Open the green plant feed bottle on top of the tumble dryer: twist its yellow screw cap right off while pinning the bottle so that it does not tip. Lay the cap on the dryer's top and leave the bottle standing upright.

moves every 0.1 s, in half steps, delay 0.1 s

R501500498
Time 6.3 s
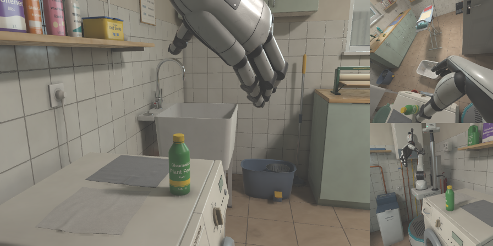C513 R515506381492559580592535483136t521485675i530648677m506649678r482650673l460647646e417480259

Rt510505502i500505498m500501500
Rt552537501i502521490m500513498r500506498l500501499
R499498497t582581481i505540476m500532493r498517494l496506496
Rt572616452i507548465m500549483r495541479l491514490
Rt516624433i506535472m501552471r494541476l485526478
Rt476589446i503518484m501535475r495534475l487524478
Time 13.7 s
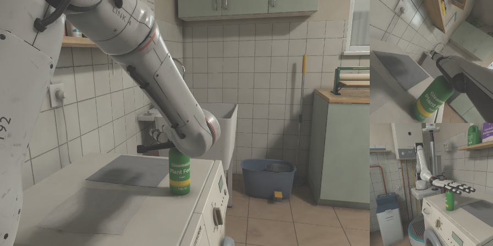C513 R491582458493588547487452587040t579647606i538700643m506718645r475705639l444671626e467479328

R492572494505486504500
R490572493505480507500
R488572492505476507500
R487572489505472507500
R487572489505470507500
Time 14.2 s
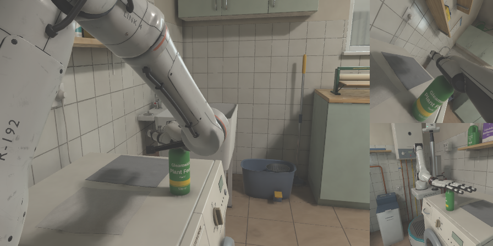C513 R490582457486588546474452584040t579647606i538700643m506718645r475705639l444671626e471481330

R487572489505466507500
R488570488505462507500
R488570488505460509500
R486570487505460509500
R489568486505460509500
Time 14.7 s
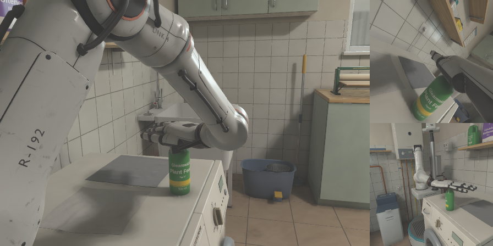C513 R488582455474588539450453573040t579647606i538700643m506718645r475705639l444671626e478487336

R489568486505462509500
R489568486504462511500
R489568486504462511500
R492566485504462511500
R492564485502462510500
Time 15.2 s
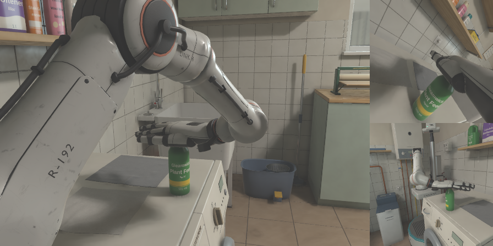C513 R487582453463589528429454553040t579647606i538700643m506718645r475705639l444671626e484496345

R494562486501462512500
R493560488501462512500
R497558488499464511500
R497556488498464513500
R495556487498468513500
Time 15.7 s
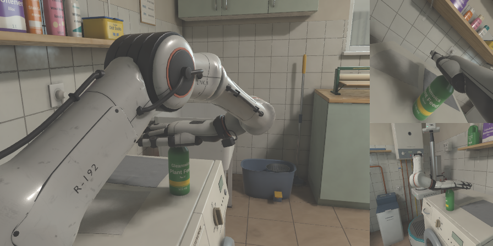C513 R486582450456589515416454527040t579647606i538700643m506718645r475705639l444671626e489510354

R497556488498474513500
R497556492497484510500
hold
hold
hold
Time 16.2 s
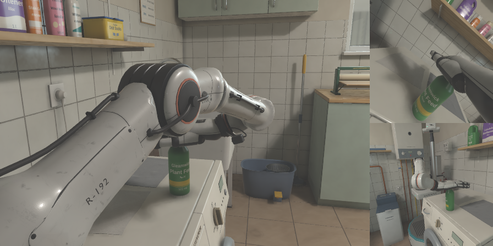C513 R486582449455589510413454517040t579647606i538700643m506718645r475705639l444671626e491517358

R496526494
R496492494
R495456497501500512500
R496424498
R499416497503502504500
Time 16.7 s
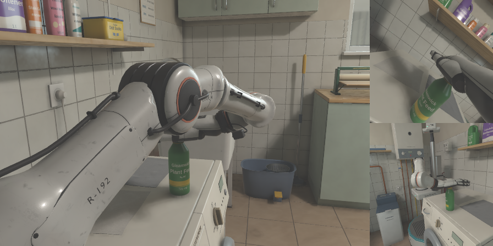C513 R485573449451587509415450517040t579647606i538700643m506718645r475705639l444671626e490515357

R498434499
R498464499
hold
R499500497
hold
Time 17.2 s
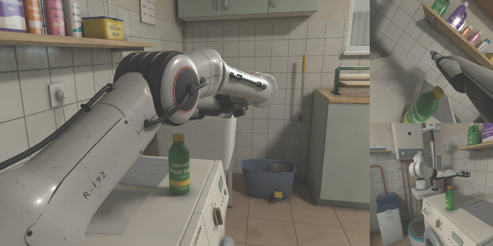C513 R485564449451587510415450518040t579647606i538700643m506718645r475705639l444671626e490513356

R501498498
R503490499498506495500
R506482501495514487500
R508470502493520481500
R511468501491524478500
R511464501491524478500
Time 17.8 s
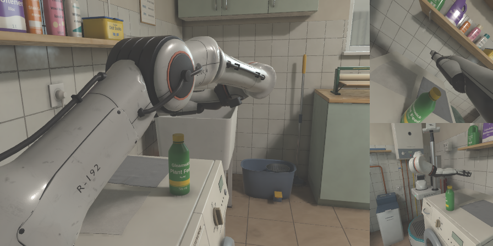C513 R488560450461592510413460530040t579647606i538700643m506718645r475705639l444671626e486504351

R511462501491524478500
R512462499491526478500
R512462499493524477500
R512462499493524477500
R512462499493524479500
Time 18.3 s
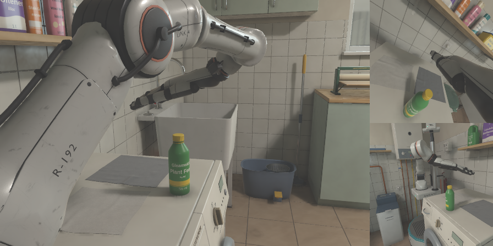C513 R492551450483598507417481552040t579647606i538700643m506718645r475705639l444671626e479493343

R508466497493520481500
R505474498494514484500
R503486499498508490500
hold
hold
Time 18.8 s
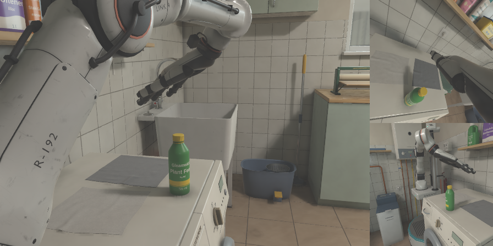C513 R495545450496600503424495565040t579647606i538700643m506718645r475705639l444671626e475489340

hold
Ri500504495l499503496
Rt514490506i500497503m500496504r500498502
Rt531455528i498481518m501482516r501471522l500492507
Rt520413554i497464528m502460527r505397527l508443524
Rt473381564i497463525m503447525r510360479l521396499
